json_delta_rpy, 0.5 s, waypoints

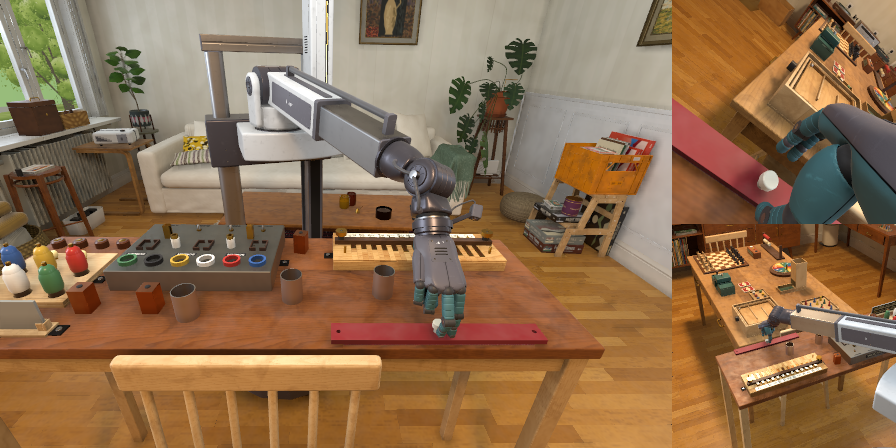R 851 110 50, 0 0 -100, 95 -32 0, 54, tips 15 13 122, 24 82 123, 7 82 123, -9 32 78, -18 32 70. Base. Camera 1192 -207 426, -84 31 -44, 34 94 2

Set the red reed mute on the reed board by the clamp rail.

{"arm": {"position": {"x": -0.1, "y": 2.6, "z": -34.1}, "rotation": {"roll": -0.1, "pitch": 0.0, "yaw": -0.5}, "thumb": {"thumb_x": 0.0, "thumb_y": -0.8, "thumb_z": 0.0}, "index": {"index_x": 0.0, "index_y": 0.2, "index_z": 0.0}, "middle": {"middle_x": 0.0, "middle_y": 0.1, "middle_z": 0.0}, "ring": {"ring_x": -0.3, "ring_y": -0.7, "ring_z": -1.4}, "little": {"little_x": 0.3, "little_y": 0.3, "little_z": 0.7}}}
